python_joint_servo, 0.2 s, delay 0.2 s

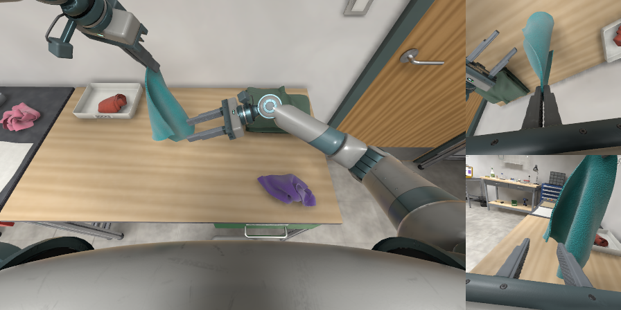R joints 43 25 -61 103 103 -44 -54, 503 137 1013, -13 96 -26, 99 13 -1, 56. L joints 115 54 -103 127 84 -70 -127, 579 215 1190, 43 -18 -89, 38 93 0, 4. Torso joints 801. Base. Head 0 60. Camera 122 1 1509, 50 0 -87, 0 -100 0
right.servo_j([0.749, 0.434, -1.061, 1.793, 1.790, -0.775, -0.941])
right.gripper.move(0.056)
left.servo_j([2.011, 0.943, -1.798, 2.218, 1.471, -1.217, -2.213])
left.gripper.move(0.004)
torso.move(0.801)
base.move(0.000, 0.000, 0.000)
head.move(0.001, 1.045)

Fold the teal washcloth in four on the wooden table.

left.servo_j([2.011, 0.943, -1.798, 2.217, 1.471, -1.216, -2.214])
left.gripper.move(0.006)
